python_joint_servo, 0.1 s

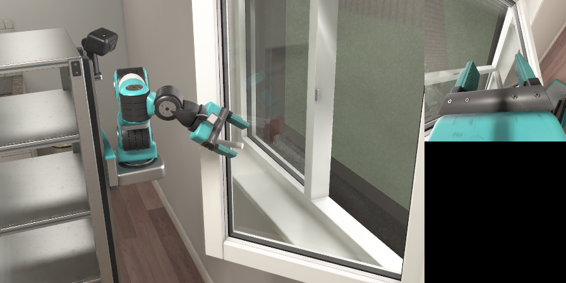R joints 99 40 54 -80 32 -130, 377 -655 472, 80 -24 -54, -59 -43 -68, 70. Torso joints 942. Camera -60 -1730 951, 30 87 -38, 94 -34 -4
arm.servo_j([1.727, 0.703, 0.936, -1.389, 0.564, -2.270])
arm.gripper.move(0.070)
torso.move(0.942)

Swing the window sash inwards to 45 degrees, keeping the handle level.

arm.servo_j([1.719, 0.729, 0.833, -1.374, 0.596, -2.204])
